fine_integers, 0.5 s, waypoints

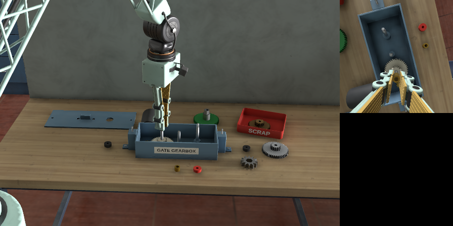R 551 -444 110, 0 0 -100, -92 39 0, 16. Base. Camera -731 -521 884, 87 3 -50, 4 -100 1
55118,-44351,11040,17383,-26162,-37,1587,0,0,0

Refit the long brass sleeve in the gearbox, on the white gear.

55113,-44434,10180,17386,-26160,-6,1223,9,8,1
